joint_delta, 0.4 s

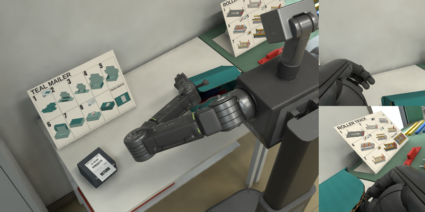R joints -13 28 -35 119 -50 -60 148, 442 -165 112, 81 39 -45, 44 -90 0, 2, tips 16 34 104, 19 50 107, 3 46 105, -10 41 102, -23 41 91. L joints 41 59 -72 135 -1 -55 110, 450 95 216, 30 -56 -77, -95 -16 -25, 53, tips 13 -7 104, 17 -72 105, 4 -72 105, -11 -73 102, -23 -73 92. Torso joints 866. Base. Camera -485 723 1391, 58 -29 -76, -50 -86 -5

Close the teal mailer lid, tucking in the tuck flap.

R501501500500503501499498t501509497i499492498m501497498r500500500l500501501 L679399434485698422272499t500500500i500500500m500501500l500498499 B500500500
